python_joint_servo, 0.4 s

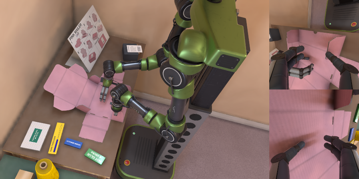R joints -19 -2 84 -6 -83 -69, 416 -38 36, 1 56 -83, 1 83 56, 51, tips 0 -33 145, 12 34 147, -12 34 147. L joints -28 -19 111 -5 -94 -63, 304 35 105, 0 -57 -82, 0 82 -57, 58, tips 0 40 146, 12 -35 146, -12 -35 146. Torso joints 762. Base. Camera 213 877 1372, 1 -62 -79, -97 -20 14
right.servo_j([-0.334, -0.041, 1.463, -0.101, -1.455, -1.212])
right.gripper.move(0.051)
right.move_thumb(0.000, -0.033, 0.145)
right.move_index(0.012, 0.034, 0.147)
right.move_middle(-0.012, 0.034, 0.147)
left.servo_j([-0.481, -0.337, 1.930, -0.083, -1.637, -1.092])
left.gripper.move(0.058)
left.move_thumb(0.000, 0.040, 0.146)
left.move_index(0.012, -0.035, 0.146)
left.move_middle(-0.012, -0.035, 0.146)
torso.move(0.762)
base.move(0.000, 0.000, 0.000)

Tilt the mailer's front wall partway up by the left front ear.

right.servo_j([-0.325, -0.038, 1.424, -0.087, -1.417, -1.223])
right.gripper.move(0.081)
right.move_thumb(0.000, -0.064, 0.145)
right.move_index(0.012, 0.035, 0.147)
right.move_middle(-0.012, 0.035, 0.147)
left.servo_j([-0.315, -0.442, 2.052, 0.008, -1.622, -1.259])
left.gripper.move(0.054)
left.move_thumb(0.000, 0.036, 0.145)
left.move_index(0.012, -0.035, 0.147)
left.move_middle(-0.012, -0.035, 0.147)
torso.move(0.761)
